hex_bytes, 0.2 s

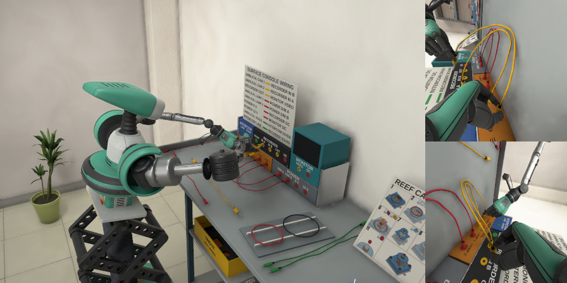R 202 795 1578, 72 50 49, -57 1 82, 2, tips 15 36 124, 15 60 126, 7 45 62, -10 43 56, -22 42 51. L 143 909 1781, 64 70 33, -46 0 89, 3, tips 15 -34 125, 16 -59 126, 7 -45 62, -10 -43 56, -22 -42 51. Base. Camera 948, 0 43 90, 100 0 0

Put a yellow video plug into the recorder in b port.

800800800800800800FFF8008008008008008008008008008008008008008008007CD801829800800800FFF800800800800800800800800800800800800800800800800800800
